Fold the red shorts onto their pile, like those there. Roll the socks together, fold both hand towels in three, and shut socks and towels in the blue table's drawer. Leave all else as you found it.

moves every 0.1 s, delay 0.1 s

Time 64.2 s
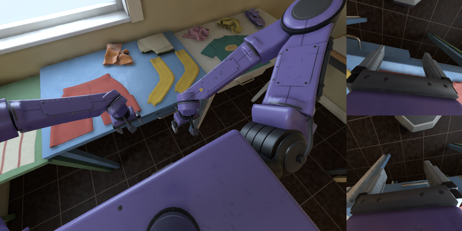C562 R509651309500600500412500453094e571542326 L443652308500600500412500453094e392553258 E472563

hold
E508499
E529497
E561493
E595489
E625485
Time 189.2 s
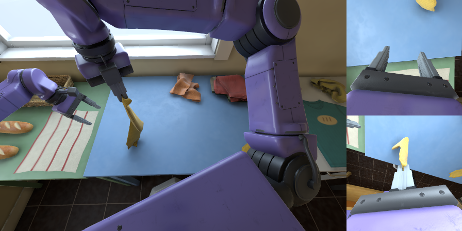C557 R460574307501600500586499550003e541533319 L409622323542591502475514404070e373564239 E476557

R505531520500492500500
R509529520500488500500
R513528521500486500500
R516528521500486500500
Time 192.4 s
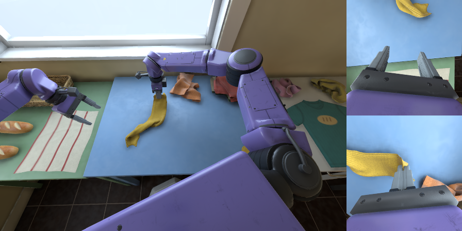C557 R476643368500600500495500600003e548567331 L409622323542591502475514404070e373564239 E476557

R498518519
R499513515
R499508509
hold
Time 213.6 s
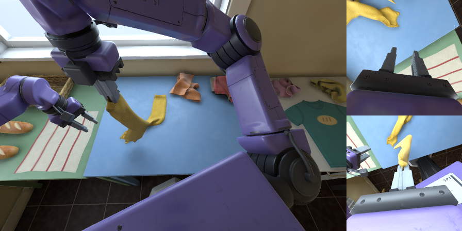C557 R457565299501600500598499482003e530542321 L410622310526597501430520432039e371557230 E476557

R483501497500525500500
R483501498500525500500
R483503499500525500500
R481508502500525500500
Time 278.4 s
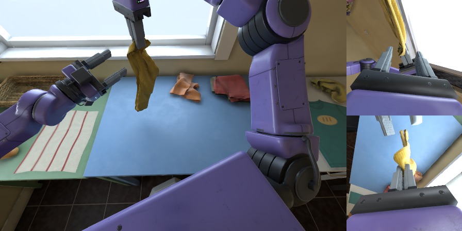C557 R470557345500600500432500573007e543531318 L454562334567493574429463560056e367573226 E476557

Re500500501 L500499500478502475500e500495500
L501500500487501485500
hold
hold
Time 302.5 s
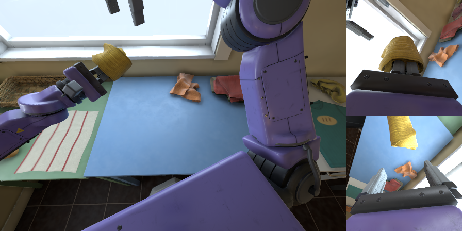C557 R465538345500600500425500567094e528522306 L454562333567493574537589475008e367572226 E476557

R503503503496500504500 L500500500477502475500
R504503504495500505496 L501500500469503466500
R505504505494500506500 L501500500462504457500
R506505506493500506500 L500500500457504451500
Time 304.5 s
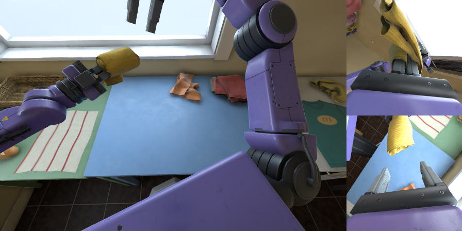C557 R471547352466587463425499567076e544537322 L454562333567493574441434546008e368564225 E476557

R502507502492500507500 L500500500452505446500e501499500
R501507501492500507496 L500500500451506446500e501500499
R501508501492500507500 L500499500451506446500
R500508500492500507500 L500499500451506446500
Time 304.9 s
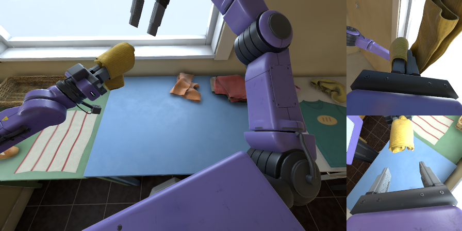C557 R472549353460580456425500567072e547542324 L454562333566493574426507567008e368564225 E476557

R500508500492500507500 L501500500451505446500
R499508499492500507497 L501500500451505446500e501504500
R499508499492500508500 L500500499452505446500e501505500
R499508498492500508500 L500500499452505446500e500506500
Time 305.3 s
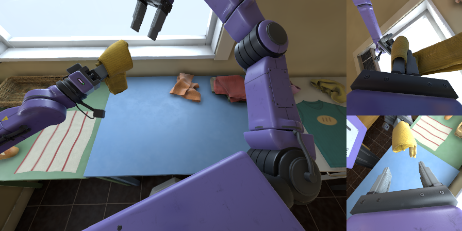C557 R472552353453572448426499567069e551548327 L454562334566493574461582542008e368565225 E476557

R499508498491500507500e508513504 L500500500452505446500e499506500
R499508499492500507500e507518505 L500500500451505446500e501506500
R499509499492500507500e503513504 L500500500451505446500e500500500
R499509498492500508497e507522505 L500500500452506446500e500496500
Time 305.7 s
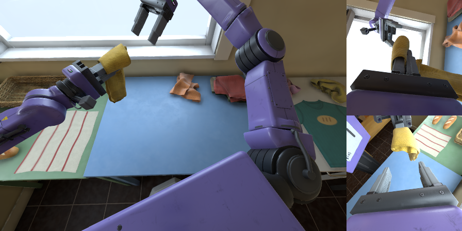C557 R471555352448563442425500567069e553554329 L454562333566494575519598492008e367567225 E476557

R499508499492500507500e506515503 L500500500452506446500e501494500
R500508498492501507500e508521505 L500499500453505447500e500495500
R500508499493500506500 L500500500457505452500
R500508499494500506500e504513503 L500500500462504458500e499520502
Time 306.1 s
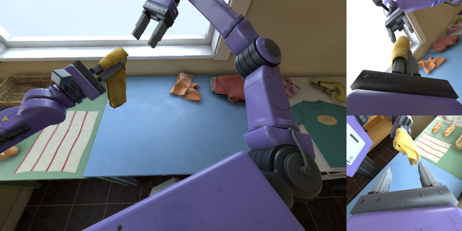C557 R471558352443553437426500567066e556560330 L454562333567494574564557448008e367565225 E476557

R499506499494500505500e505513502 L500500500467504463500e498532503
R498507499494500505497e505515501 L499500500465504461500
R498508498493500506500e507517501 L499499499461504456500
R499510498493500507500e507518502 L499500499456505451500
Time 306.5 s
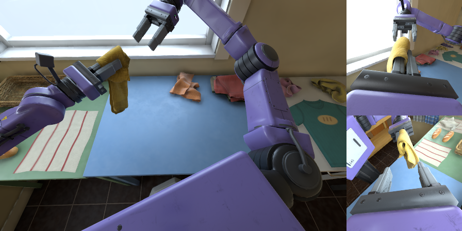C557 R471559352441547434426500567063e557562330 L454562334567494574574510434008e367572226 E476557

R500510498492500507500 L500500499453505448500
R500511499492500507500 L500500500452505447500
R499511499492500507500 L500499500452505447500
R498511498492500507500 L500500500451505447500
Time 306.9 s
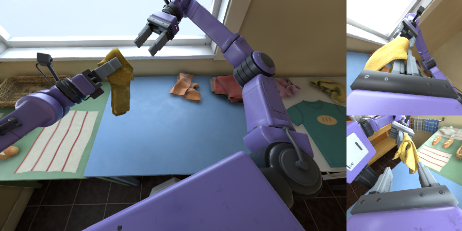C557 R470563351438536431426500567063e559568331 L454562333567493574556439444008e367573226 E476557

R498511498492500507496 L500500500451505446500
R499511498492500507500 L500500500451505446500
R499512498492500507500 L500500500451504446500
R498512498492500508500 L500500500451505446500
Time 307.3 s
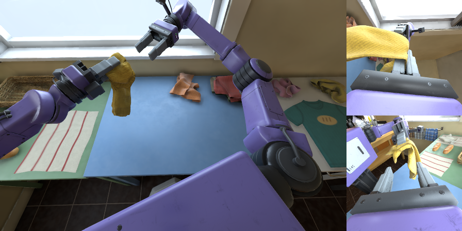C557 R470567351435524428426500567059e561576331 L454562333567493574496400494008e367572226 E476557

R498512498492500508500 L500500500451505446500
R498512498492500507500 L500500500452505446500
R498512497492500507497 L500500500452505447500
R498512497492500507500 L501500500454504450500
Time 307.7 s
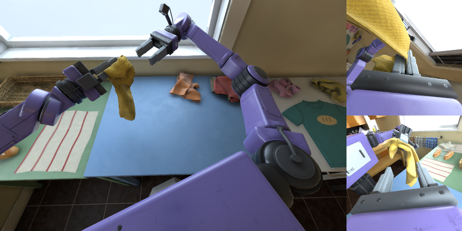C557 R469571350434512426426500567056e561581330 L454562333567493574444430544008e367572226 E476557

R498511497493500506500 L500499499458504454500
R499509498494500505500 L500500499464504460500
R499507499495500504500e501507500 L500500499471503467500e500500500
R499505499497500503500e500508499 L500500500480502477500
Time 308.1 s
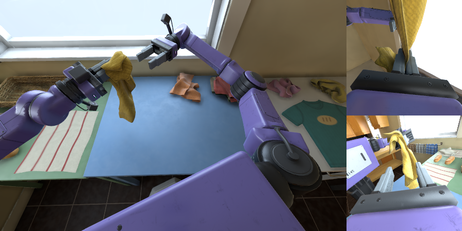C557 R469574349433502426426500567056e562586329 L454562333567493574426485565008e367574226 E476557

R499503499 L500500500488501487500
L501500500
hold
hold
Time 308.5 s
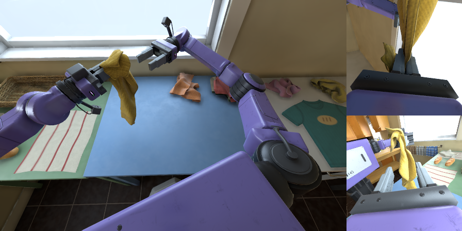C557 R468575349433500426426500567056e562587329 L454562333567493574426500567008e367571225 E476557

hold
hold
hold
hold
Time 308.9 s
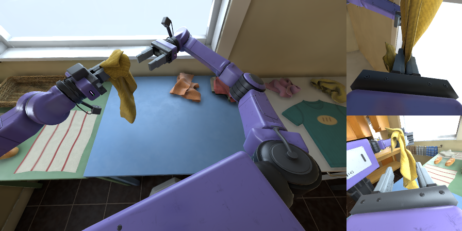C557 R468575349433500426426500567056e562587329 L454562333567493574426500567008e367571226 E476557

hold
hold
hold
hold
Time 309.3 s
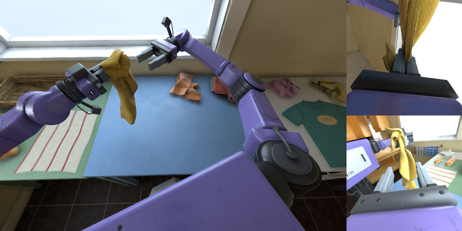C557 R468575349433500426426500567056e562587329 L454562333567493574426500567008e367571226 E476557

hold
hold
hold
hold
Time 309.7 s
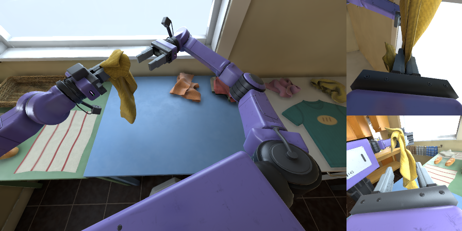C557 R468575349433500426426500567056e562587329 L454562333567493574426500567008e367571226 E476557

hold
hold
hold
hold
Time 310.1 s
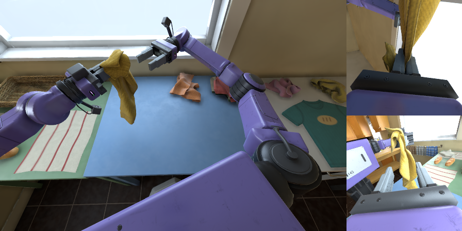C557 R468575349433500426426500567056e562587329 L454562333567493574426500567008e367571226 E476557

hold
hold
hold
hold
hold
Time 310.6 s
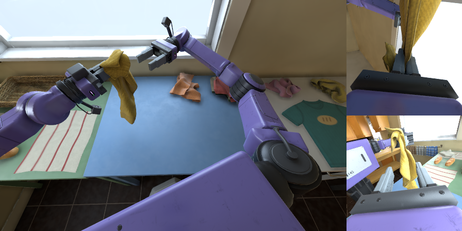C557 R468575349433500426426500567056e562587329 L454562333567493574426500567008e367571226 E476557

hold
R497500498500500500505
R494500495500500500514 Le500506500
R489500490
R485500487500500500504 Le500507500
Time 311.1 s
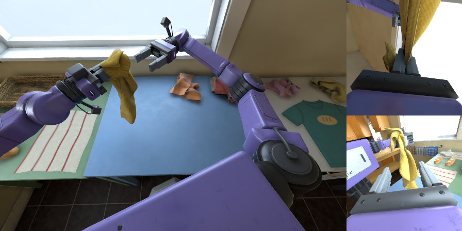C557 R467575348433500426426500567070e562587329 L454562333567493574426500567008e367571225 E476557

R481500483
R480500481 Le500507500
R479500480
R479500479
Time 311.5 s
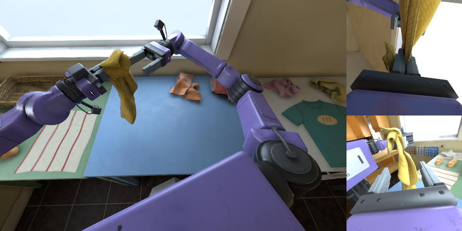C557 R462575343433500426426500567074e561588329 L454562333567493574426500567008e367571225 E476557

R479500479 Le500506500
R479500478500500500497
R480499477 Le500508500
R481499477
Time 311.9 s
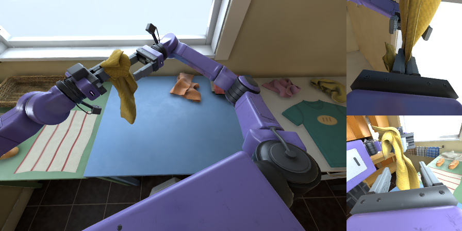C557 R455575336433500426426500567071e559590329 L454562333567493574426500567008e367571226 E476557

R482499478
R484500480 Le500507500
R487500483
R490500487
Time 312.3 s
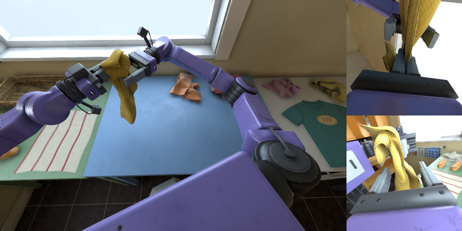C557 R449575329433500425425500567071e557591329 L454562333567493574426500567008e367571226 E476557

R494500492 Le500507500
hold
hold
hold
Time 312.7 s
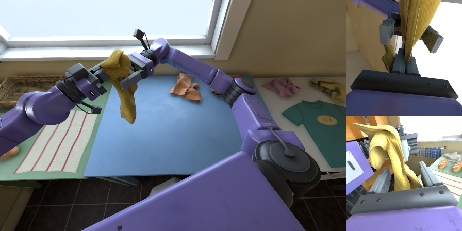C557 R447575327433500425425500567071e556592329 L454562333567493574426500567008e367571226 E476557

R500500500500500500487
R501500499
hold
hold
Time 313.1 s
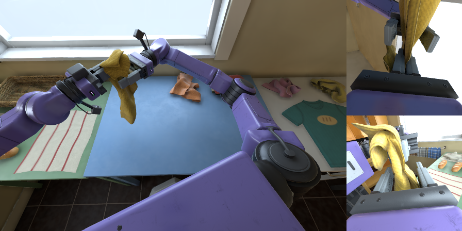C557 R447575327433500425425500567058e556592329 L454562333567493574426500567008e367570226 E476557

hold
R500500500500500500489
hold
R500500500500500500488
